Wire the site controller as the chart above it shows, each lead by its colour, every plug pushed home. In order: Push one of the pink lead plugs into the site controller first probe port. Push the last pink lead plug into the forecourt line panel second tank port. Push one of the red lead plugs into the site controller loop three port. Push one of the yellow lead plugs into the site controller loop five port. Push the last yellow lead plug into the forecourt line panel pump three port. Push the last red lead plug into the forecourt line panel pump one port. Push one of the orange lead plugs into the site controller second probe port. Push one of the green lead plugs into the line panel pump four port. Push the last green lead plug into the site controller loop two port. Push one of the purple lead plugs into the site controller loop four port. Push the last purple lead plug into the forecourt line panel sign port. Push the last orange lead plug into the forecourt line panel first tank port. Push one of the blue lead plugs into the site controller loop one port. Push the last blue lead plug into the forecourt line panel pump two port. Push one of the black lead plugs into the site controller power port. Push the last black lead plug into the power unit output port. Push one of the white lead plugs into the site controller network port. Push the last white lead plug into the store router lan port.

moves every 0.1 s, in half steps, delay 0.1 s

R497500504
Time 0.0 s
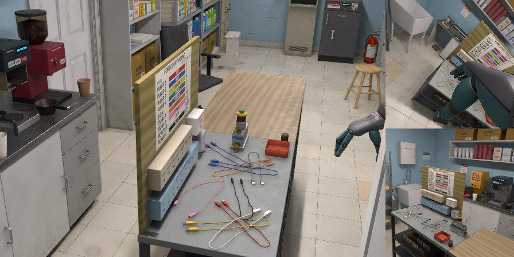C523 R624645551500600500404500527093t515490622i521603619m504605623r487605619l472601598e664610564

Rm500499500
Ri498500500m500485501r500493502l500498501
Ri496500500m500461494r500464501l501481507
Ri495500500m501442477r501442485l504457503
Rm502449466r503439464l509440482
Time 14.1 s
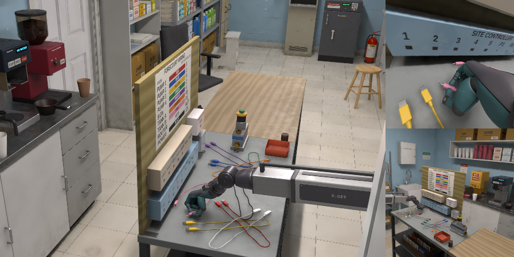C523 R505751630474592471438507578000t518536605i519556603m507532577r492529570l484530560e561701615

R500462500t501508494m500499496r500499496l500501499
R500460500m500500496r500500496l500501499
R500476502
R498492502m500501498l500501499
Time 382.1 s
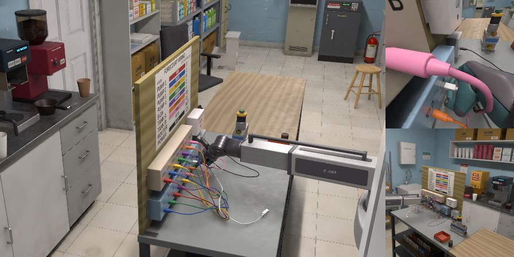C523 R508739711438578510527509596000t513535605i519561604m507532569r493529564l483531556e556698666

Rt501492500i499506501m500501505r500500503l500499504
Rt503493500i499509501m500501511l500500509
Rt503496500i498508501m500502512r499501509l500500506
Ri499503500m500503510r499501506l500501509
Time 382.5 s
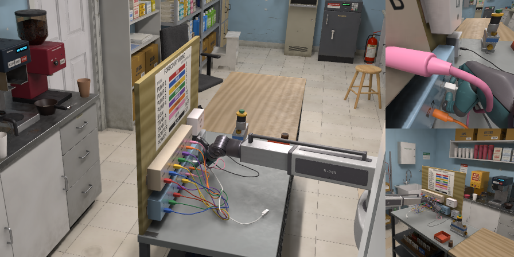C523 R508739711438578510527509596008t515528605i518568605m507533577r492529568l483530561e556698666

Rt502499499i500499500m500503507l500501506
Rt502499499m500501504r500501504
Rm499502504r499502505l500502504
Rt501500500m499502504r499502506l500501502
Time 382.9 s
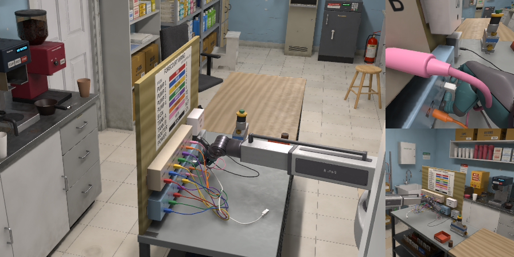C523 R508739711438578510527509596010t517527604i518569605m507535584r492530575l482531567e556698666

Rm499502505r499502505l500501502
Rl500500502
Rm500502504r500501502
R500500502
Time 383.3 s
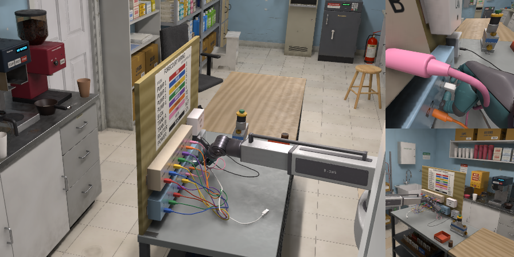C523 R508739711438578510527509596010t518527604i518569605m506536586r491532580l482532570e556698666

R517482495
R539460490500502498500m500501502r501500500
R554438487500516498500m500499499r500499498
R558428488500530498500m500499498
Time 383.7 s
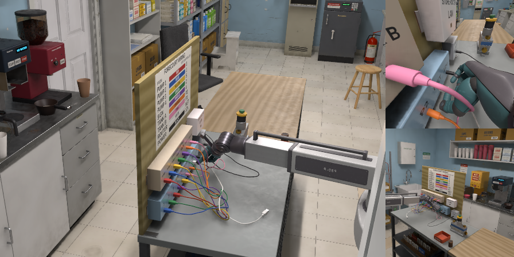C523 R516730709439578513532509594011t518527604i518569605m506538589r491532580l482532571e562690663

R562428488501536496500t499500501m500499498r500499498
R566432489499538496500
R574442489499538496500
R580452488499538496500
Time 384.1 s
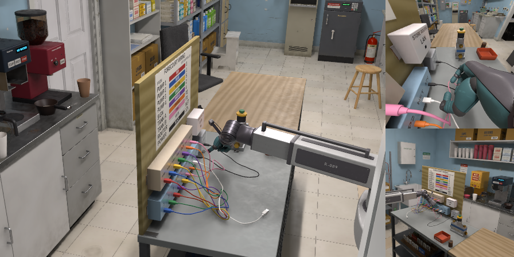C523 R531716707447580529557508582011t517527604i518568605m506537587r491531579l482532571e566678656

R586460488499538494500
R588466488499538494500
R588470488497540495500
R590474488497540495500
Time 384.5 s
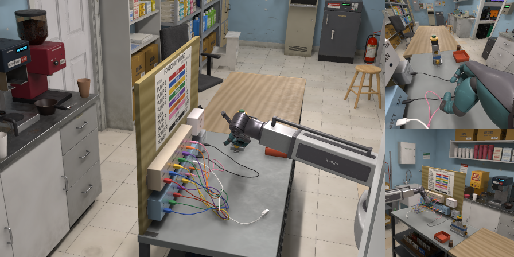C523 R552708704460582541578507562011t517527605i518568605m506537587r491531579l482532571e573670652

R590488490497538495500
R588508490497538495500
R575538491497540495500
R560564494497540495500
